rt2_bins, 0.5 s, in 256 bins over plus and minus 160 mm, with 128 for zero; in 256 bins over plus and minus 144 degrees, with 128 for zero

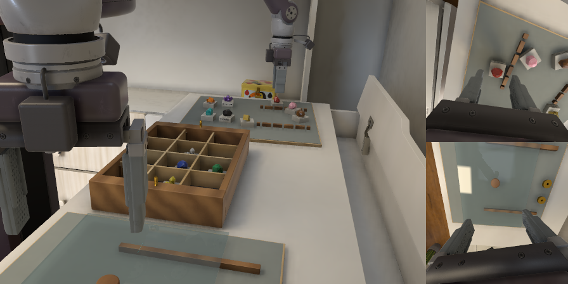R 341 -479 172, 0 0 -100, 96 27 0, 94. L 465 483 74, 0 -1 -100, 20 -98 1, 52. Base. Camera 519 -747 361, -19 91 -37, 98 22 2

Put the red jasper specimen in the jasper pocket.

0 128 128 128 128 128 128 0 128 127 124 128 128 128 115 128 128 128
